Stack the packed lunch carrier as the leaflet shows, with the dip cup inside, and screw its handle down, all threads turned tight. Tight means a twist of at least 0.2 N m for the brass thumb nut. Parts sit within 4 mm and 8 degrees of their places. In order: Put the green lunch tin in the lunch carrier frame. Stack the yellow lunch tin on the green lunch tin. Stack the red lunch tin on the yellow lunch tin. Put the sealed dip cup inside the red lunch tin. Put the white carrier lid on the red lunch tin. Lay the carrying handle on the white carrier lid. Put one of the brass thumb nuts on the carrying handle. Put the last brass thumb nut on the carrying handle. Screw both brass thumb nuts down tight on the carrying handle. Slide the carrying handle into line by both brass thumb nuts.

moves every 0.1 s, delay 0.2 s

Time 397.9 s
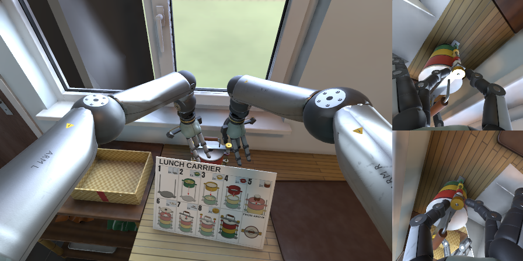C542 R533647394494599508547510412026t500477645i523602629m500521647r477603629e560552318 L494648395509599511452494588027t500523645i523400631m500479647r477400631e450560325 E504541

R501499497500501500500t500511496i500498502m500483493r500498501 Lt500495498i500498498m500508497r500498498
Rt500521491i500494505m500468484r500496504 L499499497500501500500t500484494i500501500m500524489r500501500
R500500497500501500500t500529485m500459474r500494505 Lt500473488i500504503m500536479r500503503
R500499498i500494505m500461476r500494505 Lt500471486i500506504m500539476r500505504
Rt500529486i500494505r500494505 L499499497i500505504r500505504
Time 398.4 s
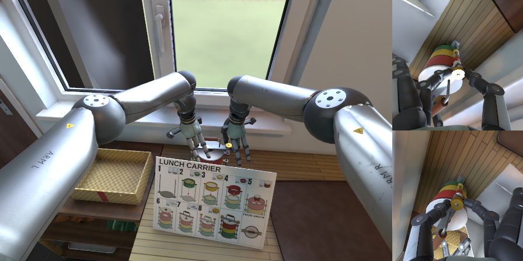C542 R533647393494599508546510412020t500479645i523599632m500517646r477600631e561552318 L494648395509599511453494588021t500521645i523402633m500483646r477402633e450560325 E504541

Ri500493505r500494505 Li500503502r500505504
Ri500493505m500460476r500493505 Lr500505503
R500499497501502500500 L499499497500502500500i500501500
R500499497500512501500i500494504 L499499497501512501500i500503502r500503502
R501498497499520502500r500497502 L499498497502520502500i500505503r500506503
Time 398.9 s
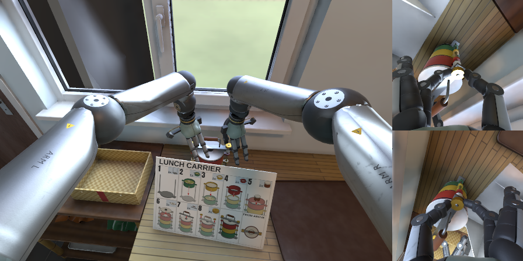C542 R533647393494600508546510412020t500480644i523591639m500517646r477592638e560553318 L494648395509599511453494588019t500520644i523410640m500483646r477409639e450560325 E504541

R500499497499515502500 L499498497502515502500
hold
Li500502501r500505502
Li500502501r500505502
hold
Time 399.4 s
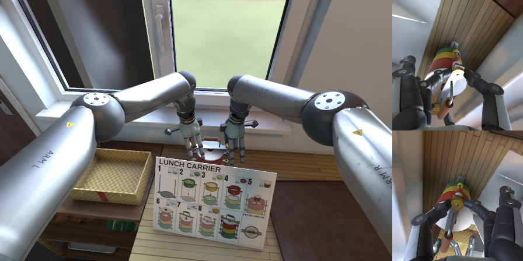C542 R533647393494600508526509404019t500480644i523585642m500517646r477587641e560554318 L494648395510599511472492596019t500520644i523415642m500483646r477417643e450559325 E504541

hold
R500499497500520501500 L499499497502511501500i500502501m500539477r500502501
R500499497499536503500 L499499497502520502500
R501499497499527503500 L499498497502515502500
L500498497501506501500
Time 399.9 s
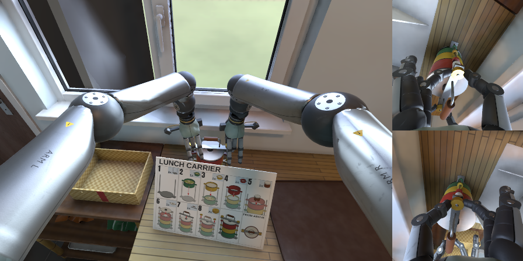C542 R533647393494599508507509401019t500480644i523585643m500517646r477587641e560555318 L494648395510599511482491598019t500520644i523417643m500483646r477422645e450559325 E504541

R500498497500502500500
hold
hold
hold
hold
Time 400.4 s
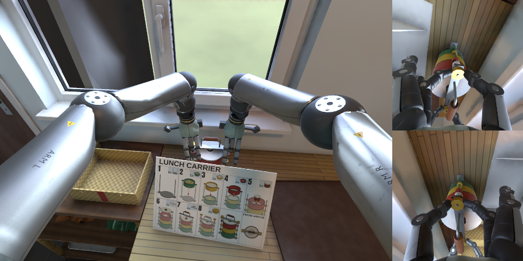C542 R533647393494599508491508401019t500480644i523585643m500517646r477587641e560556318 L494648395510599510491491599019t500520644i523418644m500483646r477422645e450558325 E504541

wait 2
R500498497500511501500 L499498497503519502500
R500498497499520502500 L499498497505536504500
R500498497499514501500 L499498497503526503500
R500498497500505500500 L499498496501509501500
hold
L500498497501501500500
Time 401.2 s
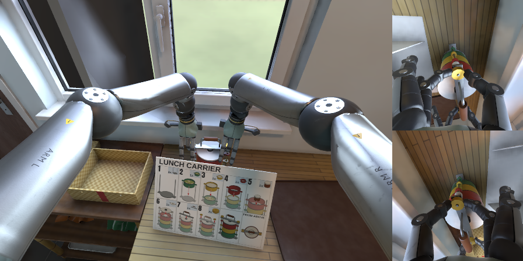C542 R533647393494599508474506404019t500480644i523585643m500517646r477587641e560557318 L494648395510599510524488596019t500520644i523418644m500483645r477422645e450556325 E504541

hold
hold
R501498497499520502500 L499498497502511501500
R500498497498536503500 L499498497503520502500
R500498496499527502500 L499498497502515502500
R501498496500511501500
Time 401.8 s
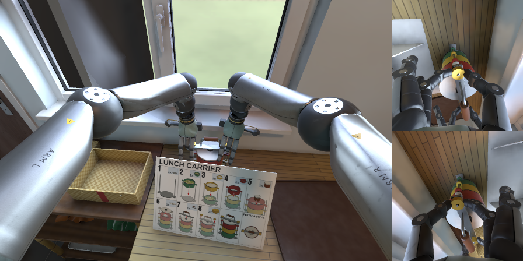C542 R533647393494599508462505407019t500481644i523585643m500517646r477587641e559558318 L494648395510599510531487594019t500521644i523418644m500483645r477422645e450556325 E504541

R501499496
hold
hold
L500499497502510500500
L500498497503518501500
